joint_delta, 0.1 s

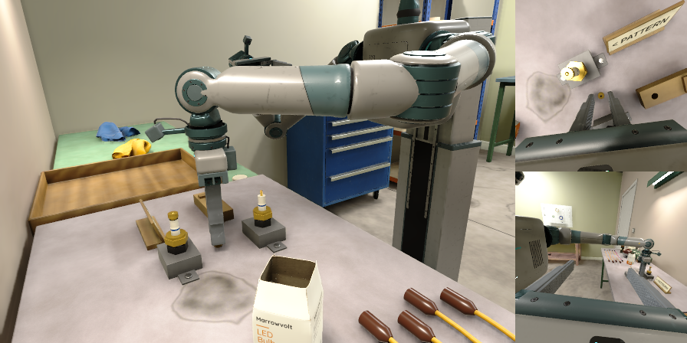R joints 37 34 -1 122 -58 80 -23, 455 -135 291, -11 99 -10, 99 10 -8, 128. L joints 85 37 -82 64 -96 92 20, 751 353 30, 0 -1 -100, -10 -99 1, 33. Torso joints 691. Camera 834 904 333, -28 -90 -32, -95 31 -5

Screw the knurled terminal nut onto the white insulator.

L490498498496496490498501
